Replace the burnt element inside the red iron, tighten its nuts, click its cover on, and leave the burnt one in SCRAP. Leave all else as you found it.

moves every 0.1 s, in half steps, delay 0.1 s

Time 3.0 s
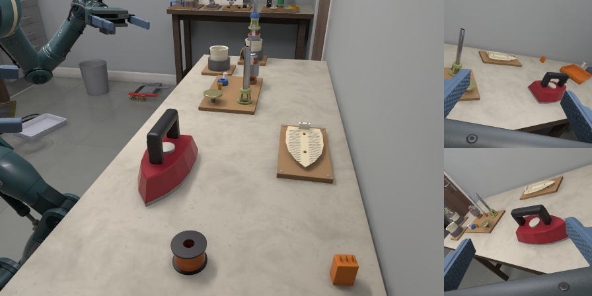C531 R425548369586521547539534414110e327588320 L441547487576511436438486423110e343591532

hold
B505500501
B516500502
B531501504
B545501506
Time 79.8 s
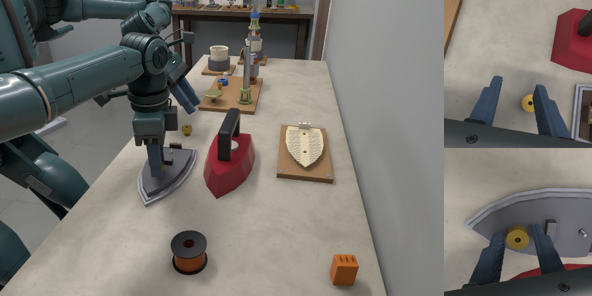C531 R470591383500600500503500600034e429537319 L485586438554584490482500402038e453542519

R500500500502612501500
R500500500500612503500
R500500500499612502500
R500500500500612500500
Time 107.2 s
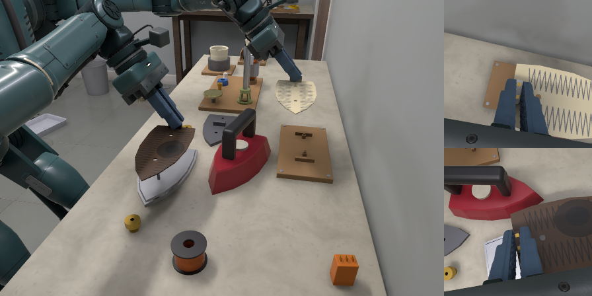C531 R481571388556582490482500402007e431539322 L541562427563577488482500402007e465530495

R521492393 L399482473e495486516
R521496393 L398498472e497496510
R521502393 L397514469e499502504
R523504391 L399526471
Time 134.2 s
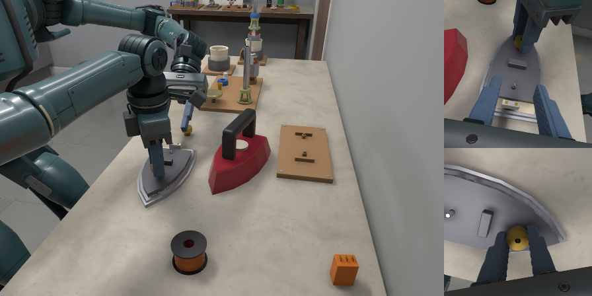C531 R470592382500600500525500403023e428545319 L476584408485557419402500518039e451551520

R500500500502608501500
R500500500502608501500
R500500500502610501500
R500500500502610501500
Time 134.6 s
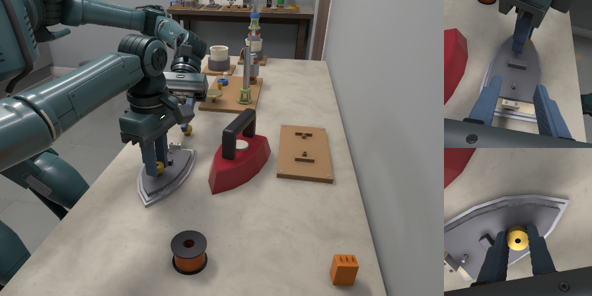C531 R470592382501600500447500415023e428547320 L476584408485557419402500518039e450551520

R500500500502610501500
R501500498502610501500
R501500498502610501500
R501500498499610502500
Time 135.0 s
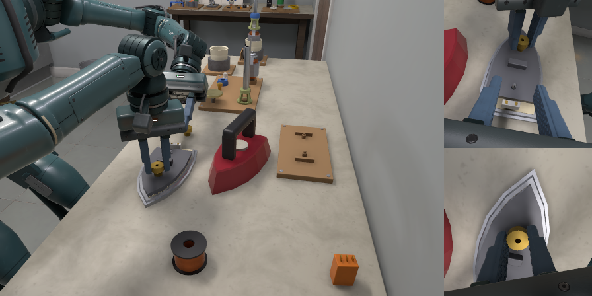C531 R470592382501600500402501480023e428550320 L476584408485557419402500518039e450551520

R498500499499584502500
R498500499500542500500
hold
hold
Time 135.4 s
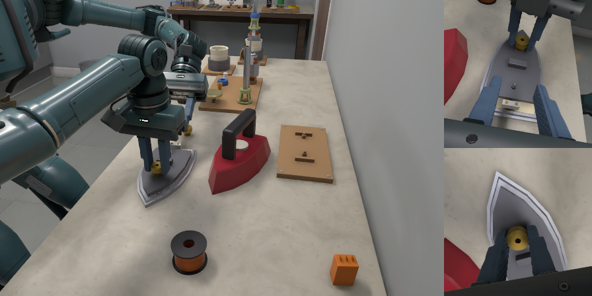C531 R470592382501600500404501529023e428552321 L476584408485557419402500518039e451551520

R500500500500500500511
hold
hold
hold
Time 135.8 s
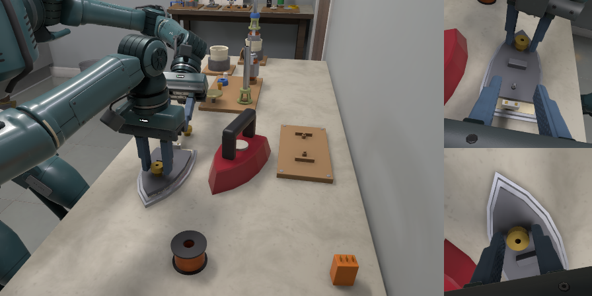C531 R470592382501600500404501529034e428552321 L476584408485557419402500518039e451551520

R500500500500490500500
R500500500500452500500
R500500500500412500500
R500500500500392500500
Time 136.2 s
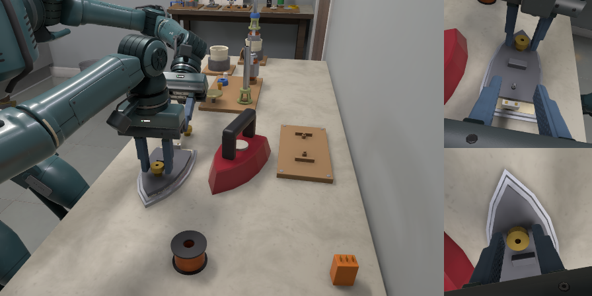C531 R470592382501600500400501505034e428551321 L476584408485557419402500518039e450551520

R500500500500388500500
R500500500501388498500
R500500500501388498500
R500500500501388498500
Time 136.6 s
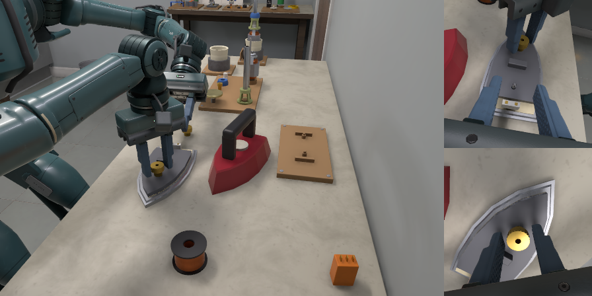C531 R470592382500600500428501430034e428548320 L476584408485557419402500518039e450551520

R500500500498388499500
R500500500500388497500
R500500500501388498500
R500500500500388500500
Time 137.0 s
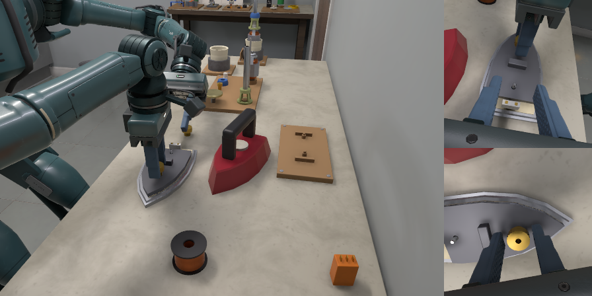C531 R470592382500600501503501400034e428546319 L476584408485557419402500518039e450551520

R500500500498388499500
R500500500500388497500
R500500500501388498500
R500498500500388500500
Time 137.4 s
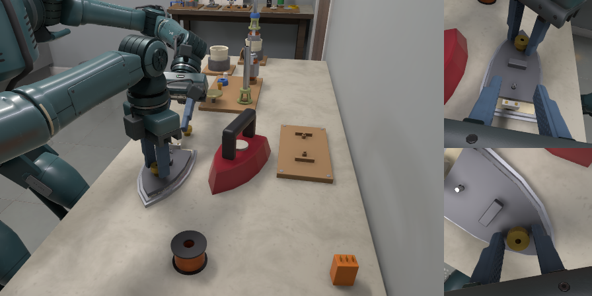C531 R470592382500600500576500435034e428544319 L476584408485557419402500518039e450551520

R500500500500388500500
R500500500500388500500
R500500500501388498500
R500500500501388498500
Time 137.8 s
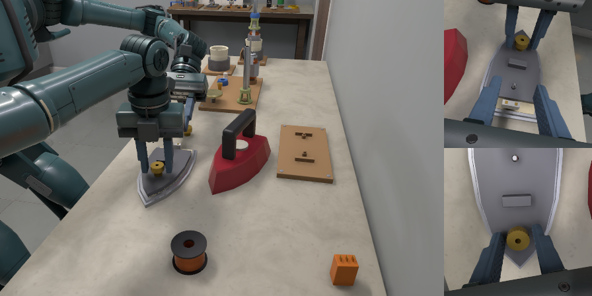C531 R470592382499600500599501512034e429542319 L476584408485557419402500518039e450551520

R500500500500386497500
R500500500498386499500
R500500500500388500500
R500500500500388500500
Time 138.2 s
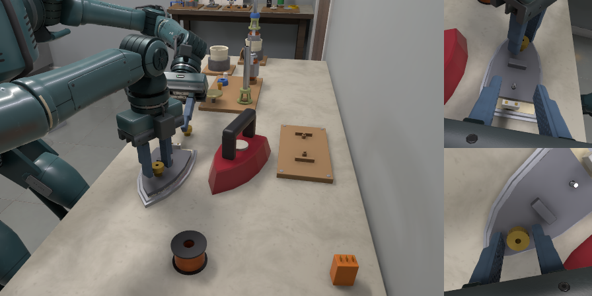C531 R470592382500600499558501582034e429541319 L476584408485557419402500518039e450551520

R500500500501388498500
R500500500500388497500
R500500500500388497500
R500500500498388499500
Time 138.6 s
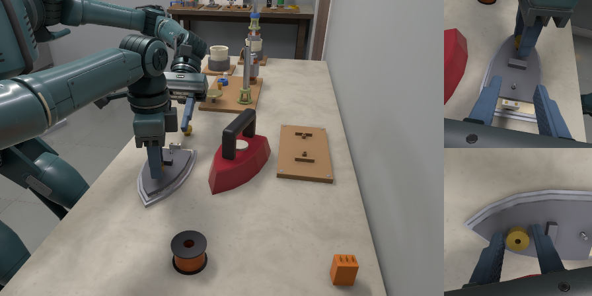C531 R470592382500600500479500598034e429539319 L476584408485557419402500518039e450551520

R500500500500396500500
R502500501500434500500
R500500500500474500500
R500500500
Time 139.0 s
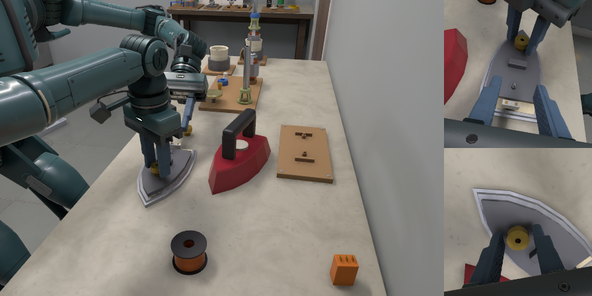C531 R470592382500600500427500568034e429538319 L476584408485557419402500518039e450551520

hold
R500500500500502500466
hold
hold
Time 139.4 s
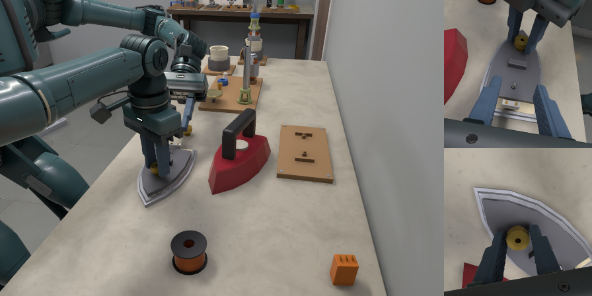C531 R470592382500600500427500568025e429538319 L476584408485557419402500518039e450551520

hold
R500500500500502500500
R500500500500516500500
R500502500500536500500
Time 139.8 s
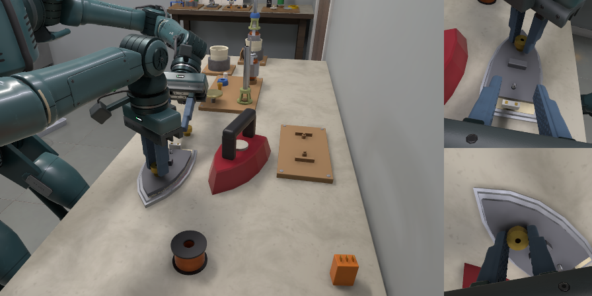C531 R470592382500600500428500569023e429538319 L476584408485557419402500518039e450551520

R500502500500568500500
R500502500499594502500
R500502500500606503500
R500502500502608501500
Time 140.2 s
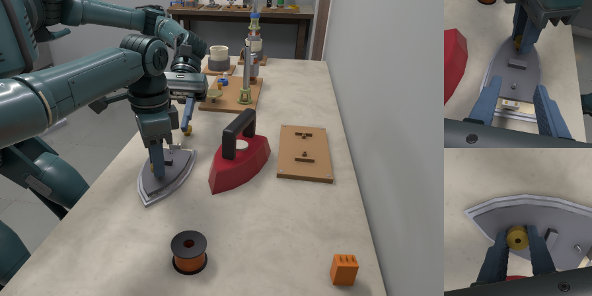C531 R470592382500600499475501597023e429539319 L476584408485557419402500518039e450551520

R500502500502610501500e500498500
R500502500502610501500
R500502500502610501500
R500502500502610501500
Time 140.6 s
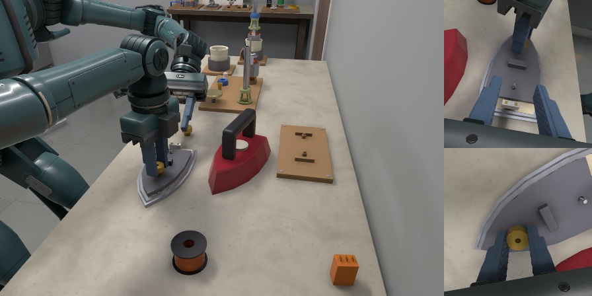C531 R470592382500600499553501585023e429539319 L476584408485557419402500518039e450550520

R500502500502610501500
R500502500502610501500
R500502500499610502500
R500502500499608502500
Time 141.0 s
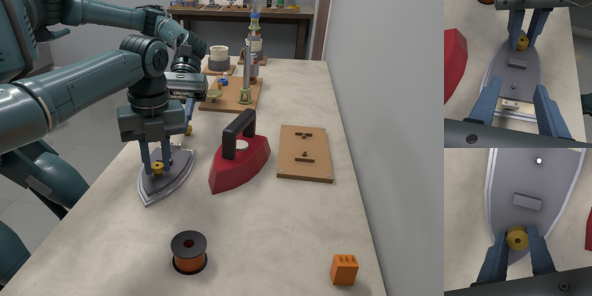C531 R470592382500600500598500520023e429541319 L476584408485557419402500518039e450551520

R500502500500608503500
R500502500502610501500
R500502500502610501500
R500500500500610503500
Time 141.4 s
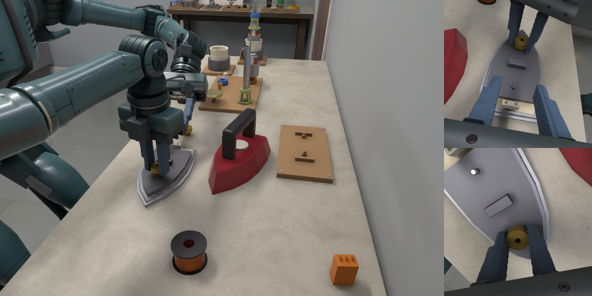C531 R470592382500600500582500443023e428543319 L476584408485557419402500518039e450551520

R500500500500610503500
R500500500500610503500
R500500500502610501500
R500500500502610501500
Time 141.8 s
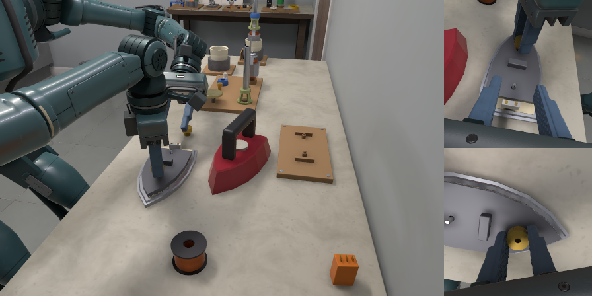C531 R470592382500600500515500401023e428545319 L476584408485557419402500518039e450551520

R500500500502610501500
R500500500502610501500
R500500500502610501500
R500500500502608501500
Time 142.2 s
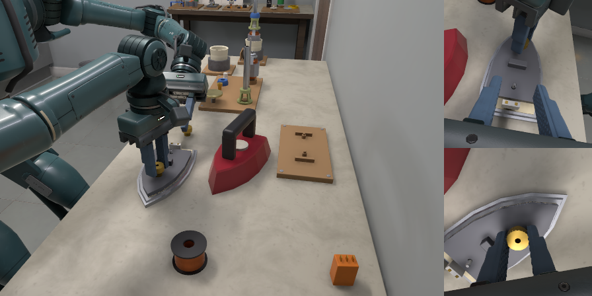C531 R470592382501600500439500421023e428547320 L476584408485557419402500518039e450551520

R501500498502608501500
R501500498502610501500
R501500498500610503500
R501500498499602502500
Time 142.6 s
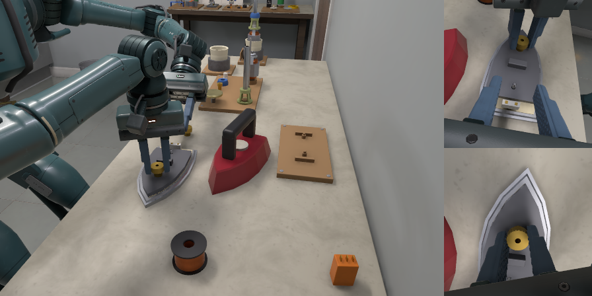C531 R470592382501600500401501490023e428550320 L476584408485557419402500518039e450551520

R498500499499566502500
hold
hold
hold
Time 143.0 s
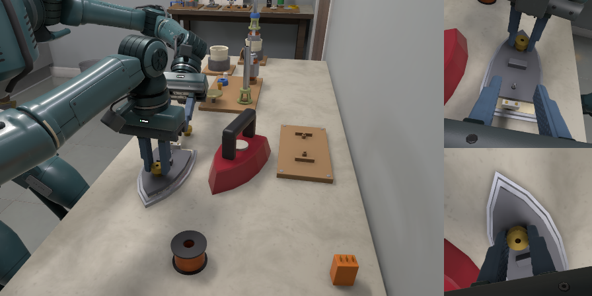C531 R470592382501600500404501529023e428552321 L476584408485557419402500518039e450551520

R498500499500500500511
hold
hold
R502500501
R502500501500474500500
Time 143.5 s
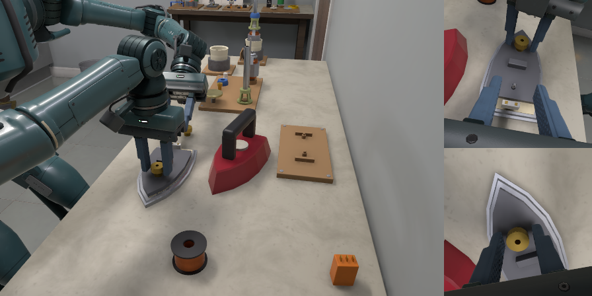C531 R470592382501600500404501529034e427552321 L476584408485557419402500518039e450551519

R500500500500430500500
R500500500500400500500
R500500500500390500500
R500500500501388498500
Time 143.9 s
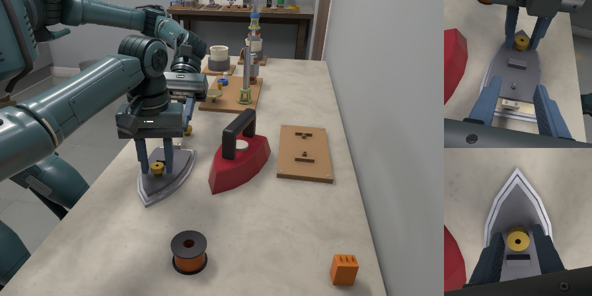C531 R470592382500600500401500486034e428550321 L476584408485557419402500518039e450551520

R500500500500388497500
R500500500500388497500
R500500500500386500500
R500500500500386500500
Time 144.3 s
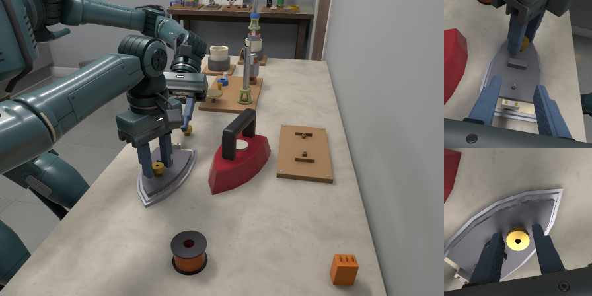C531 R470592382501600500444500417034e428548320 L476584408485557419402500518039e450551520

R500500500501388498500
R500500500501388498500
R500500500500388497500
R500500500500388497500
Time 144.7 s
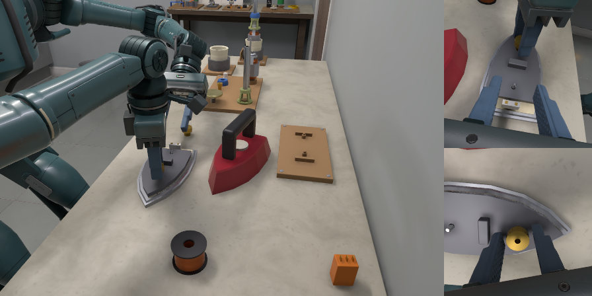C531 R470592382500600501524501403034e428545319 L476584408485557419402500518039e450551520

R500500500500388500500
R500500500500388500500
R500500500501388498500
R500500500500388497500
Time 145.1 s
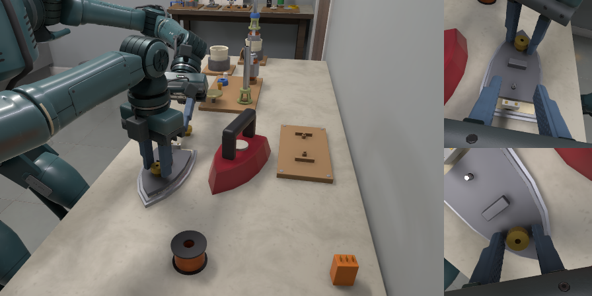C531 R470592382499600500588501452034e429543319 L476584408485557419402500518039e450551520

R500500500498388499500
R500498500500388500500
R500500500500388500500
R500500500501388498500
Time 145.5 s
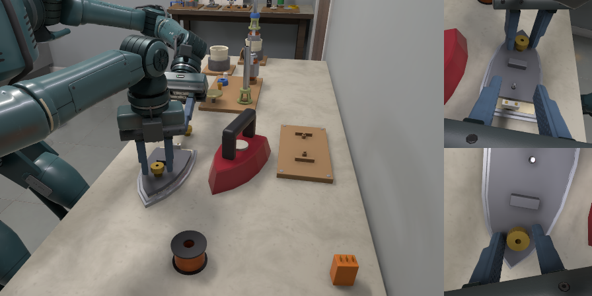C531 R470592382499600500595501532034e429541319 L476584408485557419402500518039e450551520

R500500500501388498500
R500500500500388497500
R500500500498388499500
R500500500498388499500
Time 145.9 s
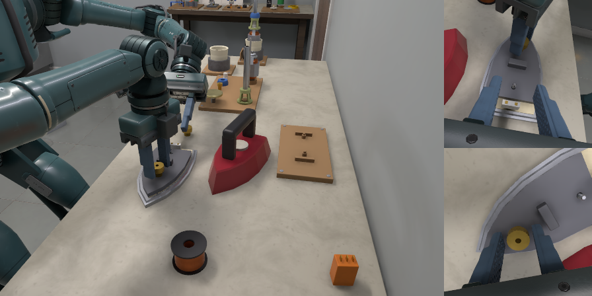C531 R470592382500600500540500592034e429540319 L476584408485557419402500518039e450551520

R500500500500388500500
R500500500500388500500
R502498501501388498500
R502500501501412498500
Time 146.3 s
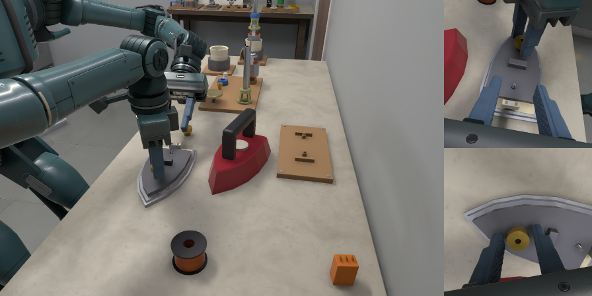C531 R470592382500600500460500592034e429539319 L476584408485557419402500518039e450551520

R500500500498456499500
hold
hold
hold
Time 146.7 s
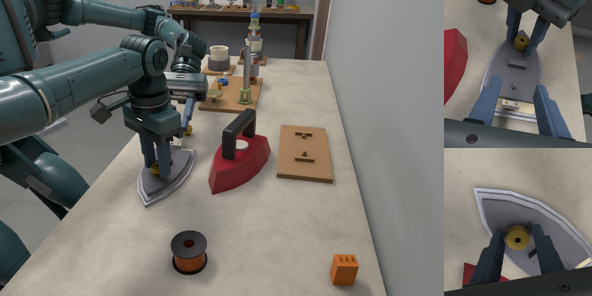C531 R470592382500600499427501568034e429538319 L476584408485557419402500518039e450551520

R500500500500500500466
hold
hold
hold
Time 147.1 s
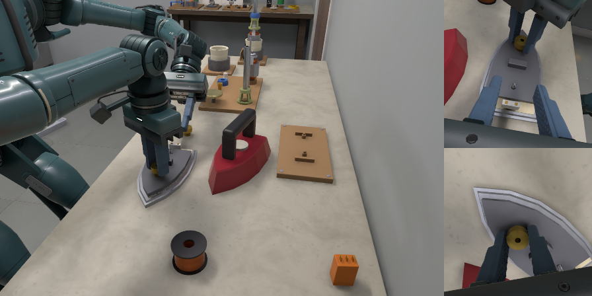C531 R470592382500600499427501568024e429538319 L476584408485557419402500518039e450551520

R500502500502510501500
R500502500502524501500
R500502500500550500500
R500502500500582500500
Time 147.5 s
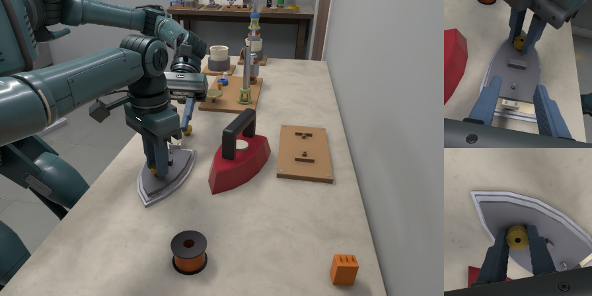C531 R470592382500600500436501577023e429538319 L476584408485557419402500518039e450550520

R500502500500602503500
R500502500500608503500
R500502500502610501500
R499502502502610501500
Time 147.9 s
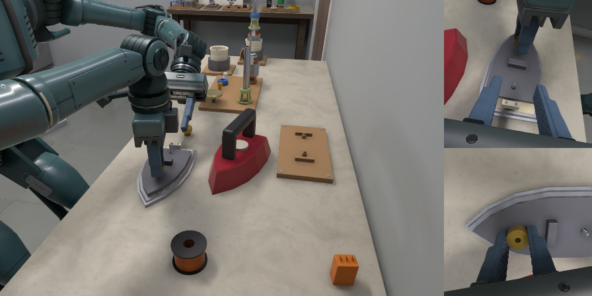C531 R470592382500600499505501600023e429539319 L476584408485557419402500518039e450551520

R499502502502608501500e500500500
R499502502502608501500
R499502502502610501500
R499502502502610501500
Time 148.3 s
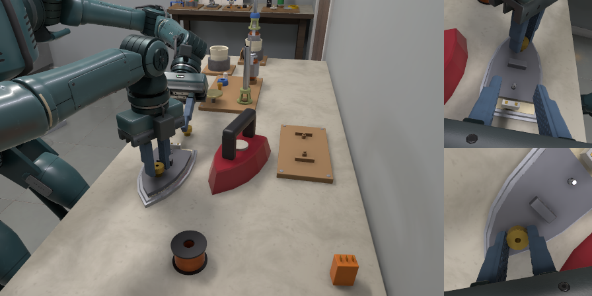C531 R470592382500600499576501565023e429540319 L476584408485557419402500518039e450551520

R499502502502610501500
R499502502502610501500
R499502502502610501500
R500502503502608501500
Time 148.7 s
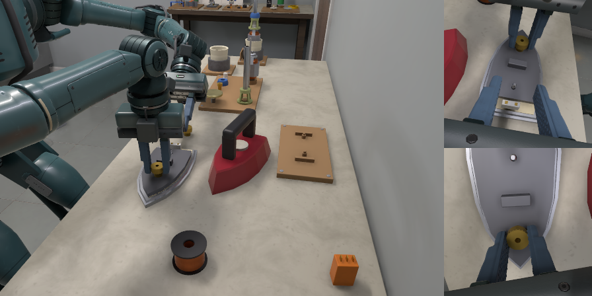C531 R470592382500600500599500490023e429542319 L476584408485557419402500518039e450551520

R500502503500608503500
R502502501500610503500
R502502501502610501500
R502502501502610501500
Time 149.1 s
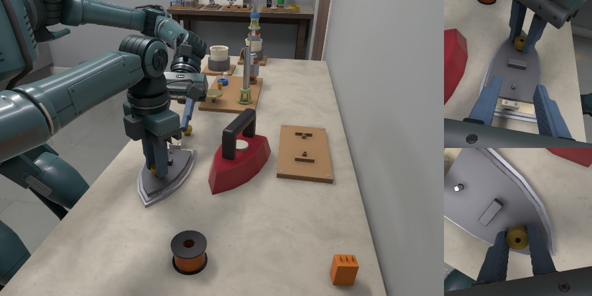C531 R470592382500600500561500421023e429544319 L475584408485557419402500518039e450551520

R502502501502610501500
R502502501502610501500
R502502501502608501500
R502502501502608501500
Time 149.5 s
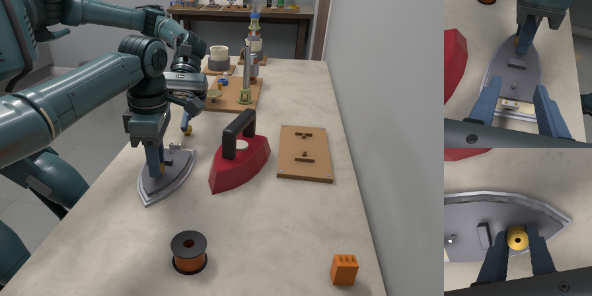C531 R470592382500600500485500401023e428546319 L476584408485557419402500518039e450551520

R501502498502610501500
R501502498502610501500
R501502498500610500500
R501502498500610500500
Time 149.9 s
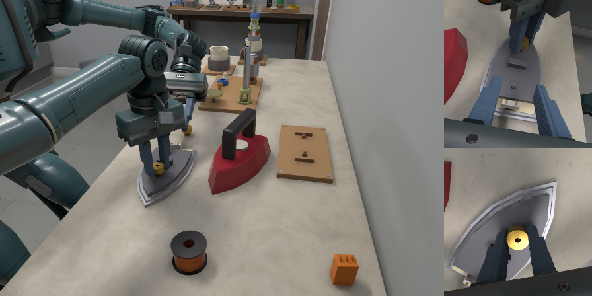C531 R470592382500600500418500442023e428548320 L476584408485557419402500518039e450551520

R501502498500610500500
R501502498499610502500
R500502497499584502500
R500502497500542500500
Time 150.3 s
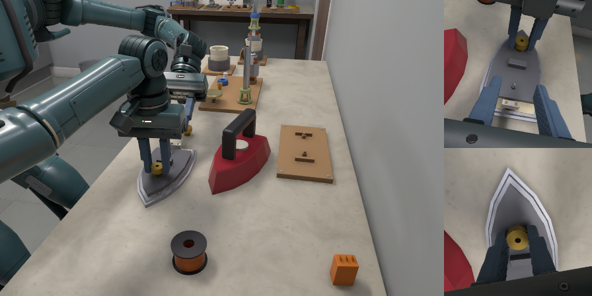C531 R470592382500600500402501517023e428551321 L476584408485557419402500518039e450551520

hold
hold
R500502497500500500510 L498516486
L496532472
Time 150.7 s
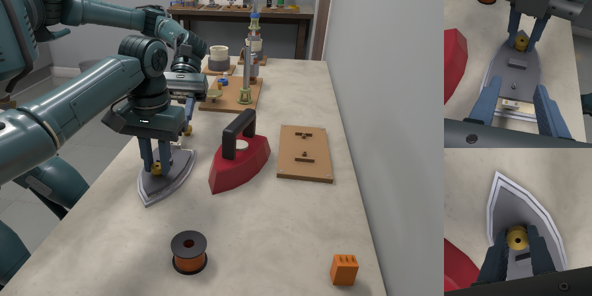C531 R470592382501600500404501528023e428552321 L476584408486557419402500518039e450551520

L495540471
L496538479
L499532489
R502500501500492500500 L500526497
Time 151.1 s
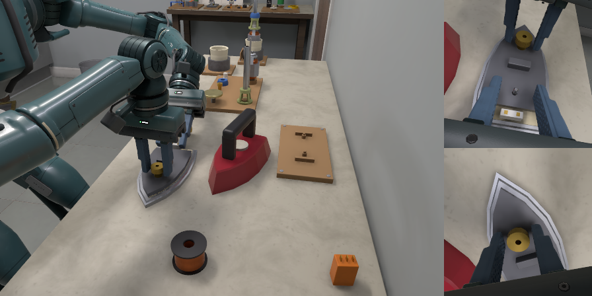C531 R470592382501600500404501528033e427552321 L475592402485557419402500518039e452554515

R500500503500454500500 L500514500
R499500502500412500500
R501500498500392500500
R501498498501388498500
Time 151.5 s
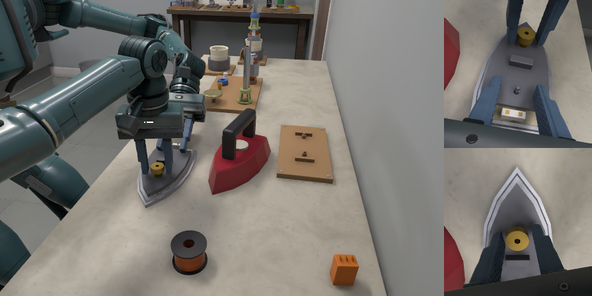C531 R470592382500600500401500485033e428551321 L475594402485557419402500518039e452556515

R500500500501388498500
R500500500500388497500
R502500501498388499500
R500500500500388500500
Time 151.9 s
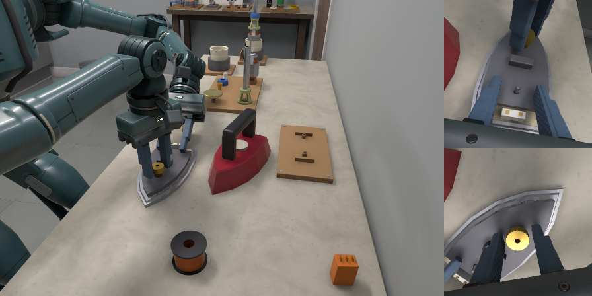C531 R470592382501600500444501417033e428548320 L475594402485556419402500518039e452556515

R500500500500388500500
R501500498501388498500
R500500500501388498500
R500500500501388498500
